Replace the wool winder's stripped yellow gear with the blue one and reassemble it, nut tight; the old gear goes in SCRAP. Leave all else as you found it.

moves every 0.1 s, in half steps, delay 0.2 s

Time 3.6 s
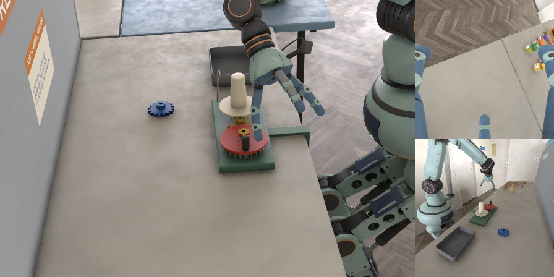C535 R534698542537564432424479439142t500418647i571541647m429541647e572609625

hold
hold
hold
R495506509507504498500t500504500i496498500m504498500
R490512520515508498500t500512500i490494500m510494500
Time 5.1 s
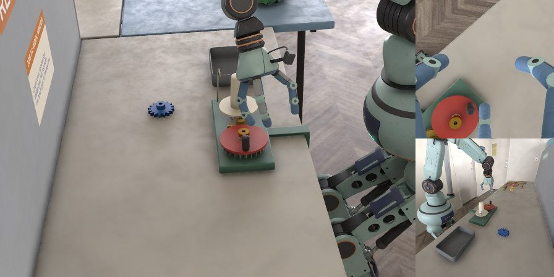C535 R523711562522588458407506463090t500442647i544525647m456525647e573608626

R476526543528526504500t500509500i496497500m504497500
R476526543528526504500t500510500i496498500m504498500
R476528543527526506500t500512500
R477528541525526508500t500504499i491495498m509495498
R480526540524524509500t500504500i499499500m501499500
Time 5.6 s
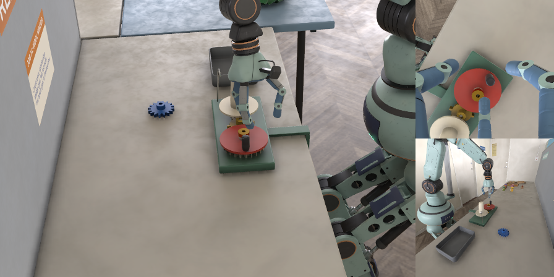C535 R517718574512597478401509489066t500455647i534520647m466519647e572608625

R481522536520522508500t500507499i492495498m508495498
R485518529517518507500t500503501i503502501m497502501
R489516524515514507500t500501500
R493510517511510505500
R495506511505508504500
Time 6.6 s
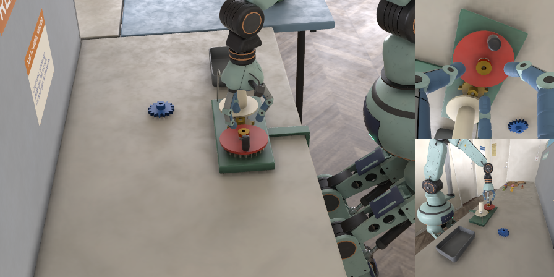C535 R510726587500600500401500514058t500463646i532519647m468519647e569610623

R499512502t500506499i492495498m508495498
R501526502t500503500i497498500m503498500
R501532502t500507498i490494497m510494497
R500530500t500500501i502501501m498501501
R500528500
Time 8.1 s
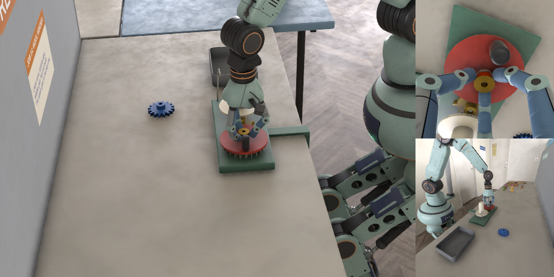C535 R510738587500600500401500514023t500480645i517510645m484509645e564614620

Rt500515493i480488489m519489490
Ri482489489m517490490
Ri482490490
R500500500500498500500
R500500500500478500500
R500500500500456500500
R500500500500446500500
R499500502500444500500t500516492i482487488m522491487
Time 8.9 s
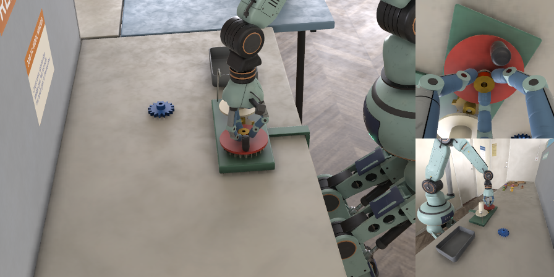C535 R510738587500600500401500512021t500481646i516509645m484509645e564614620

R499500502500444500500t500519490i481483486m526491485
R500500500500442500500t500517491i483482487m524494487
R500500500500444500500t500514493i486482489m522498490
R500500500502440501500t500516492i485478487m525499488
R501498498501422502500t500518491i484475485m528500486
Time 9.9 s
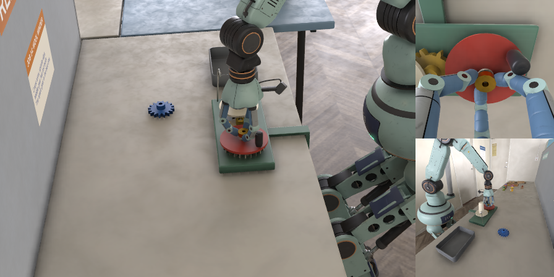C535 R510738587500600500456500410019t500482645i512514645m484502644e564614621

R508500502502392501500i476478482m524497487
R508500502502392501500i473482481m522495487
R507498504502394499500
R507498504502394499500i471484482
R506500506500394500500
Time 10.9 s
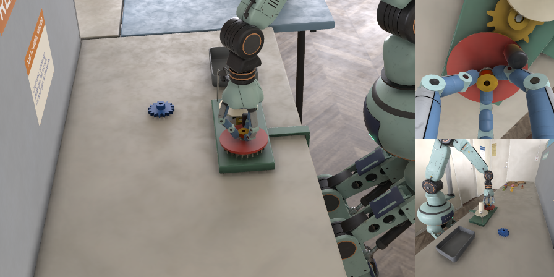C535 R510738586500600500600500508019t500484645i520508646m488509644e564614620

R498500506500542500500t500497500i504501500m499503500
R498500506500588500500t500496500i506501500m498504500
R501500504500610500500
R499500502500612500500i502501500
R500500500498614499500
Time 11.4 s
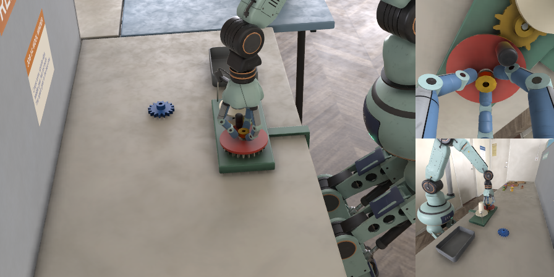C535 R510738587500600500600500502027t500479645i523509646m484511645e564614620

R500500500498612499500m501499499
R500500500500610500500
R500500500500610500500t500499500i499501500m498500500
R500500500498612499500m497500500
R500500500498612499500
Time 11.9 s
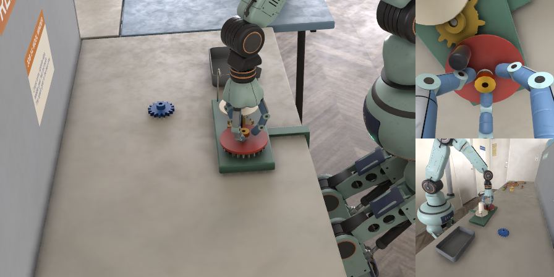C535 R510738587500600500552500414030t500478645i525510646m483513645e564614621

R500500500499612498500
R506504502499612498500
R508506502498614499500t500497501
R502502501498614501500
R500500500498612499500m499500501
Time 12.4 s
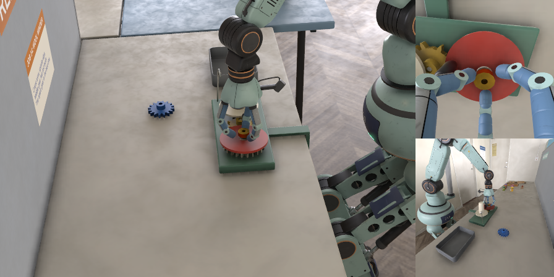C535 R510737587501600500453501412032t500478645i524511647m481513645e564614620

R500500500498612499500t500498501i499501500m498500501
R500500500500614500500t500498501m497500501
R500500500500612500500t500498501i499501500
R500500500498612499500
R500500500498610499500i500501500
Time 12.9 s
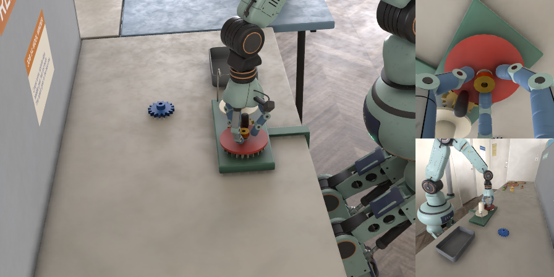C535 R510738587500600500401500487034t500475646i524512647m479513646e564614621

R500500500500614500500m499500501
R506502502501614498500m496496501
R513502500498616499500m491489502
R517502499500616500500m483482504
R521508500500618500500m474486507
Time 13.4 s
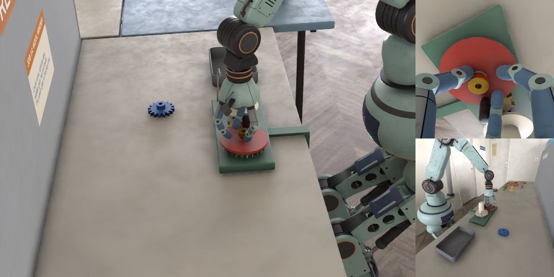C535 R508738587500600500446500584040t500474647i523513647m492531643e563615621

R506504500498616501500t500505500i496498500m488491503
R500500500498614501500m498499500
R498500499500604500500t500505500i496498500m502501500
R500500500500566500500t500505500i496497500m502502500
R500500500500524500500t500505500i496497500
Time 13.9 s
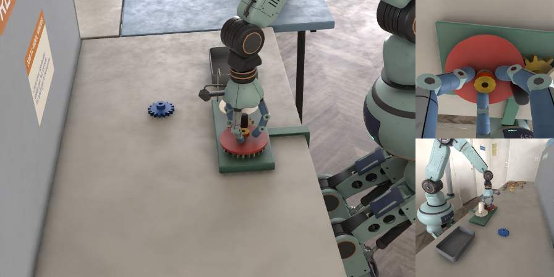C535 R511738587500600500547500588033t500477647i521512647m476510647e564614621

Ri496498500
Rt500507496i491495495m511495495
R500500500500492500500t500514492i482490489m519489490
R500500500500454500500t500517490i479487486m522488488
R500498500500412500500t500514492i483489489m515491492
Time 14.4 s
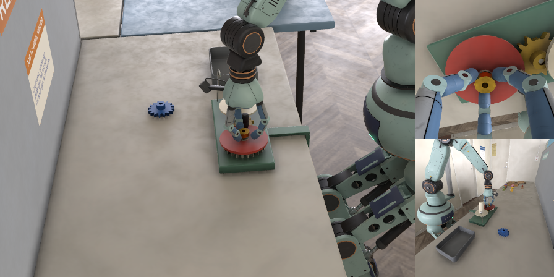C535 R510738587500600500571500571025t500482647i517510647m479512646e564614621

R502498501502392501500t500511495i488490493m511494495
R502498501502390501500t500512494i486489491m513493494
R500498500500386500500t500514493i485488490m515492493
R500498500500386500500t500516492i483487489m516491492
R500498500500386500500
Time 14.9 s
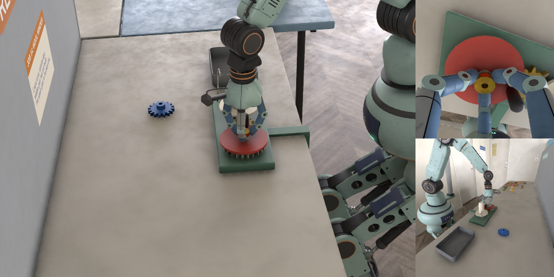C535 R510738587500600500504500600021t500482646i516510646m483510645e564614620

R500498500500388500500
R499498502500390500500t500515493i484487490
R499498502501390502500
R500498500501390502500
R500498500500386500500m514492492
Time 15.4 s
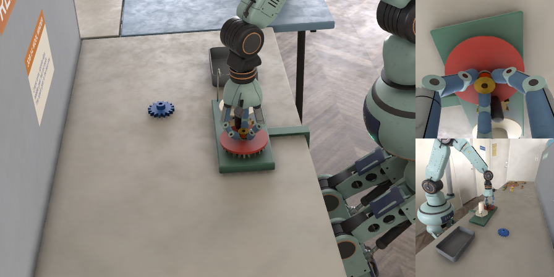C535 R511738587501600500415501553021t500482646i516509646m483509645e564614620

R500498500500388500500
R500498500502388501500
R500498500502388501500
R498498499502388501500
R498498499500388500500i484487489
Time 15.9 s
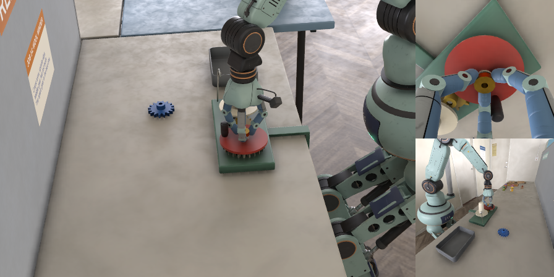C535 R511738587500600500412500453021t500482646i516509646m483509645e564614621

R498498499500388500500
R498498499500388500500
R500498500502388501500
R500498500501388502500
R498498499499388502500
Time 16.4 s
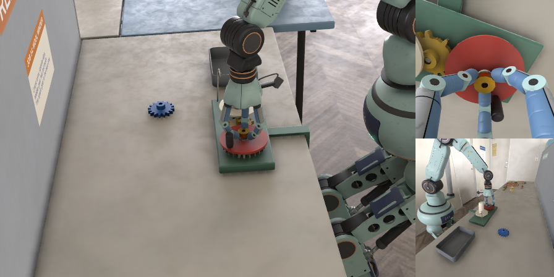C535 R511738587500600500486500401021t500482646i516509646m484509645e564614621

R498498499500388500500i484486489
R498498499502388501500
R500498500502388501500m513490492
R500498500500388500500
R498498499500388500500
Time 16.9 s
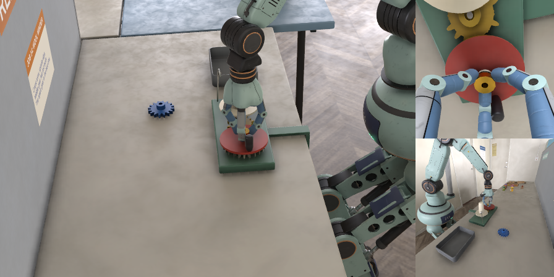C535 R511738587500600500584500446021t500482646i517509646m484510645e564614620

R498498499500396500500t500512495i488490493m510493495
R500498500500436500500t500504499i496496498m504497499
R500498500500484500500t500499500i501500500m499500500
R500500500500542500500t500497500i503501500m498502500
R500500500500588500500t500495499i504502499m496502499
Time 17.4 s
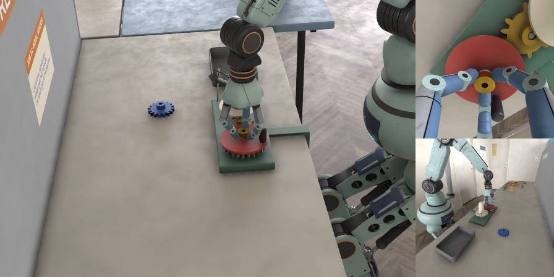C535 R511738587501600500595500533022t500482646i517509646m483510645e564614621

R500500500500608500500i503502500
R500500500500610500500t500496500m498501500
R500500500500612500500i502502500m499501501
R500500500498610499500t500498501i502502501m499501502
R500500500498612499500
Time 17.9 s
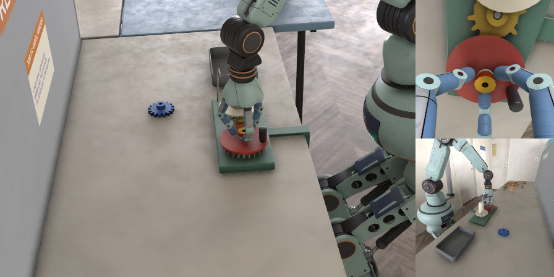C535 R510737587500600500592500461032t500476646i521511646m479512645e564614621

R500500500500612500500m499501501
R500500500500612500500i500501500
R500500500498610499500
R500500500498610499500
R500500500498612499500
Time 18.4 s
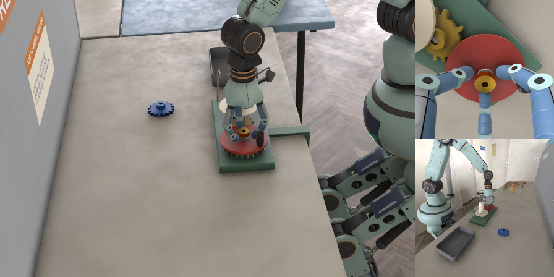C535 R510737587500600500512500401036t500474647i523513647m478513646e564614621

R500500500500612500500
R500500500501610498500
R500500500498612499500
R500500500498614499500
R500500500498612499500
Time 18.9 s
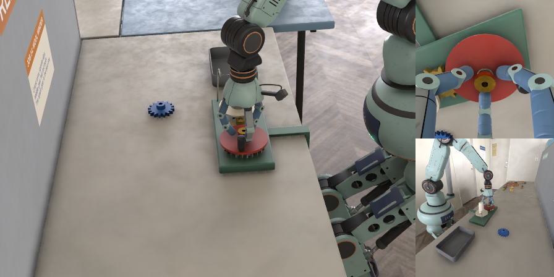C535 R511737587500600500421500439036t500474647i523513647m478513647e564614620

R500500500500612500500
R500500500500610500500
R500500500498610499500
R500500500498612499500
R500500500500614500500
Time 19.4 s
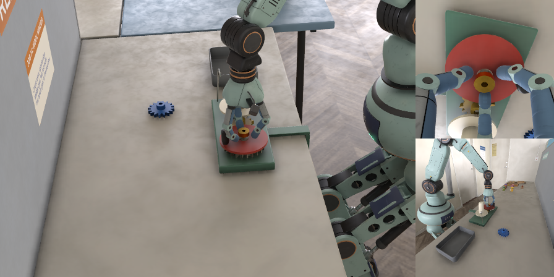C535 R510737587500600500404500528036t500474647i523513647m478513647e564614621

R500500500500612500500
R500500500498612499500
R500500500498610499500
R500500500500612500500t500506500i496497500m504497500
R500500500500612500500
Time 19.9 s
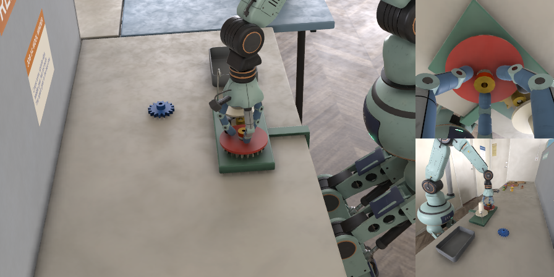C535 R510737587500600500486500599036t500474647i523513647m478513647e564614621

R500500500500604500500t500506500i496498500m504497500
R500500500500566500500t500504500i495498500m504497500
Rt500504498i496498498m504498498
Rt500509496i489494495m511494495
R500500500500500500500t500512494i487493492m514492492
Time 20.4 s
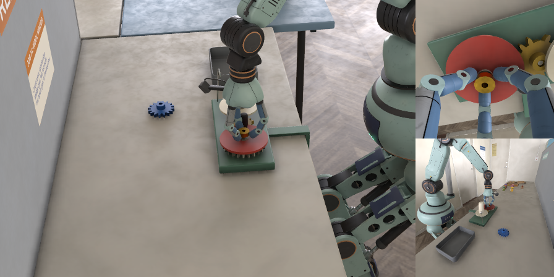C535 R510737587500600500569500572026t500480647i519510647m481511647e564614621

Rt500511495i488493494
R500500500500492500500
R500498500500454500500m512493494
R499498502500412500500
R499498502500392500500
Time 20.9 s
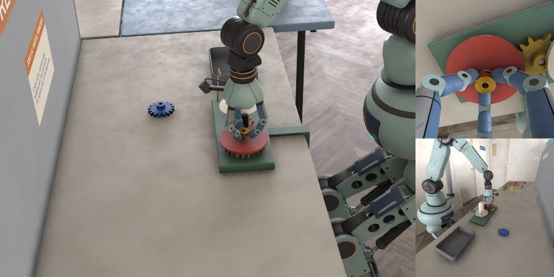C535 R510738587500600500566500575021t500482646i516510646m483509646e564614620

R500498500502390501500t500512494i487491492m515494492
R500498500502388501500t500514493i486490491m517493491
R499498502500388500500t500515492i484489490m519492489
R499498502500388500500t500515493m519492490
R499498502500388500500
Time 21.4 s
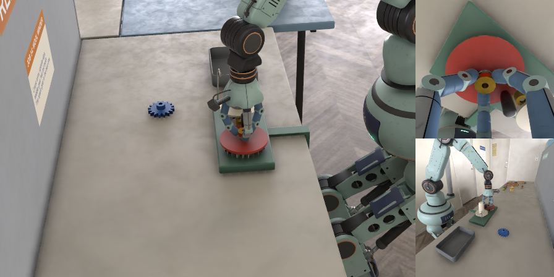C535 R511738587500600500472500596021t500482646i515510645m483508646e564614620

R499498502500388500500i484489490m519493490
R498498499500390500500
R498498499502388501500
R498498499501388502500
R498498499499388502500
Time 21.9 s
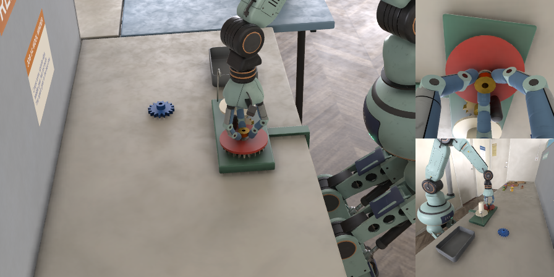C535 R511738587501600500403501524021t500482646i516509645m483508645e564614621

R498498499500388500500i485488490
R498498499502388501500
R498498499502388501500
R498498499500388500500
R498498499500388500500
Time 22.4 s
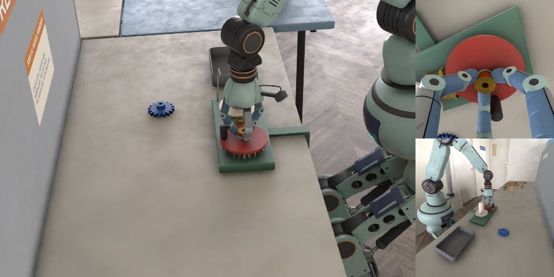C535 R511738587500600500430500428021t500482646i516509645m484508645e564614621

R499498498500388500500
R501498498502390501500
R501498498501390502500
R501498498499390502500
R500498500500386500500
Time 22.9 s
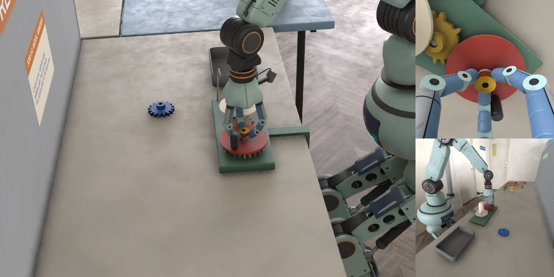C535 R510738587500600500526500404021t500482646i517509645m484509645e564614621

R500498500502388501500
R500498500502388501500
R502498501500388500500
R502498501500388500500
R502498501500394500500t500511495i487491493m513494493
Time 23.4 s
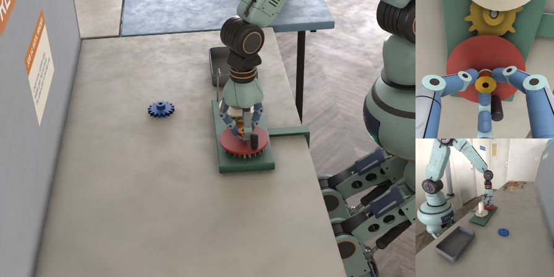C535 R510737587500600500597500474021t500482646i517509645m484509645e564614620

R500498500500434500500t500504498i495497498m505498498
R499498502500486500500t500499500i501501500m499501500
R499498502500544500500t500497500i503501500m498502500
R500500500500588500500t500495500i505502500m496502500
R500500500500606500500t500494500i505503500m495503500
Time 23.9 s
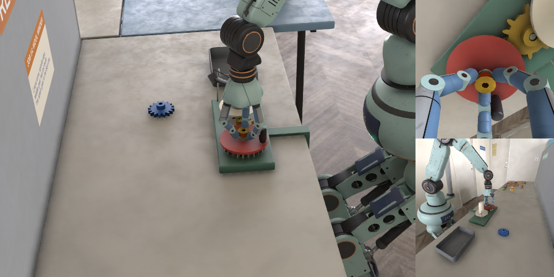C535 R510737587500600500596500528024t500480646i518510646m482510646e564614621

R500500500498610499500i504503501
R500500500498612499500i502502501
R502500501500614500500m499501501
R500500500500610500500
R500500500498610499500
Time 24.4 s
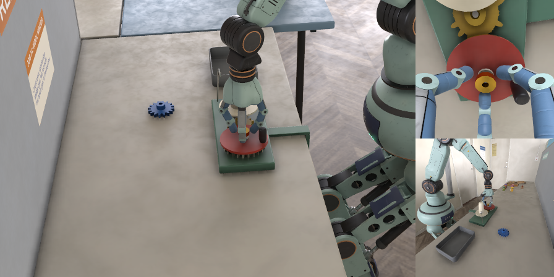C535 R510737587500600500575500434036t500474646i523513646m477513646e564614621

R500500500498612499500
R500500500500612500500
R500500500501614498500
R500500500498610499500
R500500500498610499500
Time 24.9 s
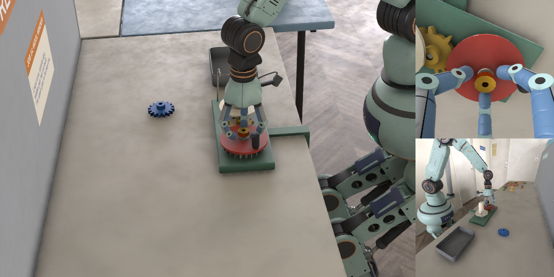C535 R510737587500600500491500400037t500474646i523513647m477514647e564614621

R500500500498614499500
R500500500500612500500
R500500500500612500500
R500500500498610499500
R500500500498610499500
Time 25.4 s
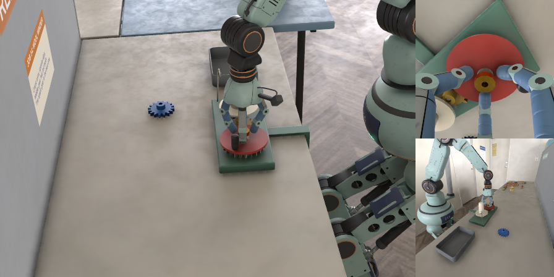C535 R511737587500600500405500467037t500474646i523513647m477514647e564614621

R500500500498612499500
R500500500500612500500
R500500500500612500500
R500500500498610499500
R500500500498612499500
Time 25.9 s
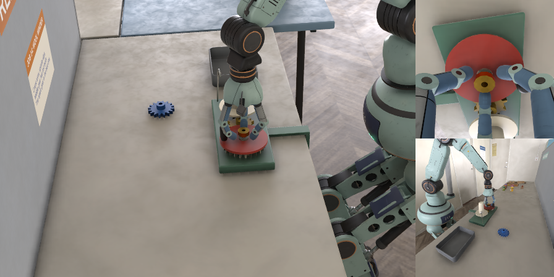C535 R511737587500600500418500557037t500474646i523513647m477514647e564614621

R500500500500612500500
R500500500500612500500
R500500500498612499500t500504500i495498500m504497500
R500500500498614499500
R500500500500604500500t500504500i495498500m505497500
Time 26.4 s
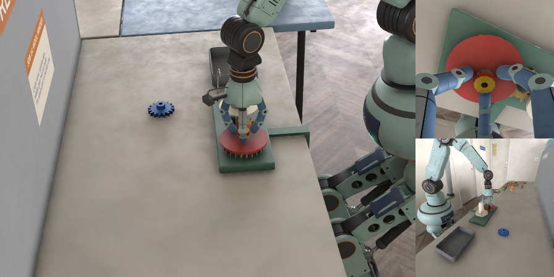C535 R510737587500600500517500598037t500474646i523513647m477514647e564614621

R500500500500566500500t500504500i495497500m505497500
R500500500500524500500t500504500
R500500500t500501500i498498499m503499499
Rt500505497i491495495m509495495
R501500498500492500500t500511494i484491490m516490490
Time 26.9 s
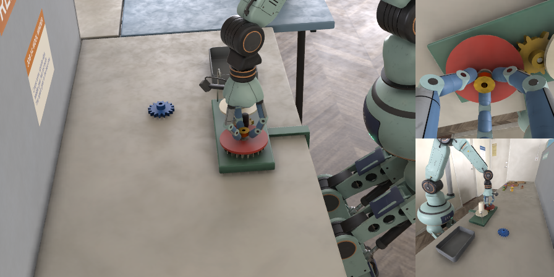C535 R510737587500600500571500571025t500480646i518510647m482510647e564614621

R500500500500452500500t500514493i480489488m520488488
R500498500500412500500m519489489
R501498498502392501500i482490490
R501498498502388501500
R500498500500386500500
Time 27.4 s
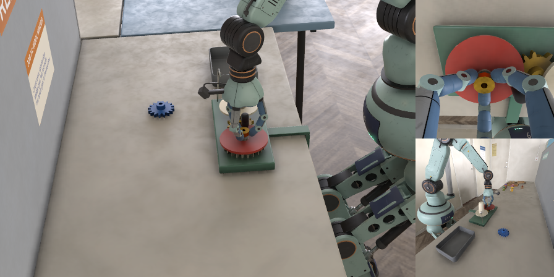C535 R510737587500600500544500590021t500481645i516509646m484509646e564614621

R500498500500386500500
R500498500500388500500
R500498500500388500500
R500498500500388500500
R502498501502388501500
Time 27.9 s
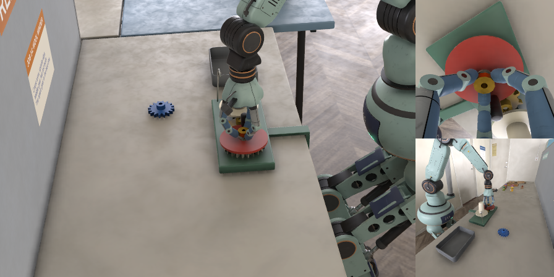C535 R510737587500600500436500576021t500481645i516509646m483509646e564614621

R500498500501390502500
R499498502500388500500
R499498502500386500500
R499498502500388500500
R499498502502386501500
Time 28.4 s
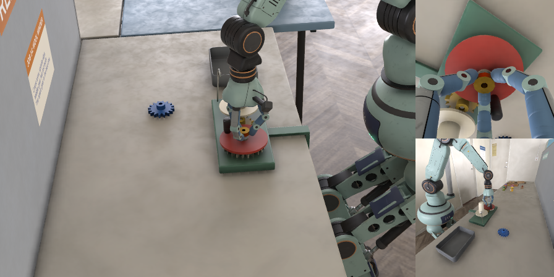C535 R511737587500600500401500483021t500481645i516508646m484509646e564614621

R499498502502390501500
R500498500500388500500
R498498501500388500500
R498498501502388501500
R498498499501388502500
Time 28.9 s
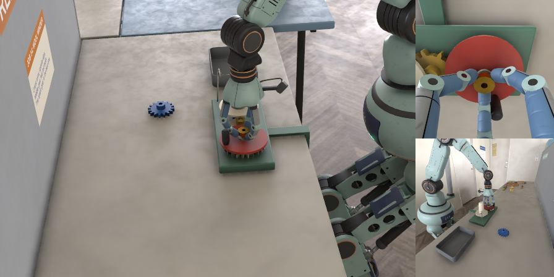C535 R511737587500600500456500410021t500481645i516509646m484509646e564614621

R498498499499388502500
R498498499500388500500
R498498499502388501500
R498498499502390501500i481492490m519490489
R498498499500388500500
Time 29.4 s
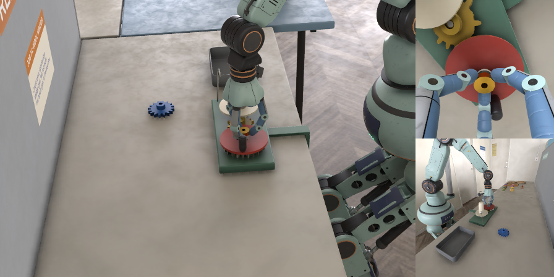C535 R511737587500600500564500423021t500481645i516509646m484509646e564614621

R498498499500388500500
R498498499499388502500
R499498498499396502500t500510496i486493493m515493492
R501498498500434500500t500503499i495497498m505497498
R501498498500486500500t500499500i501500500m499500500
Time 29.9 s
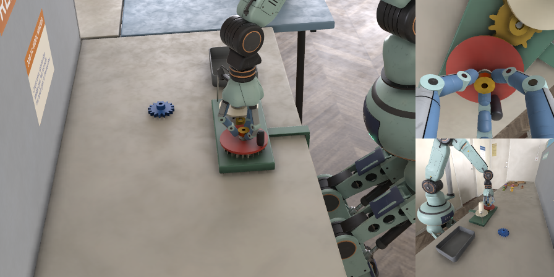C535 R511737587500600500600500506021t500482645i516509646m484509646e564614621

R501498498500544500500t500497500i503501500m497501500
R500500500500588500500t500495500i504502500m496502500
R500500500500608500500
R500500500500610500500t500498500i502502500m497502500
R500500500498610499500t500499500i502502500
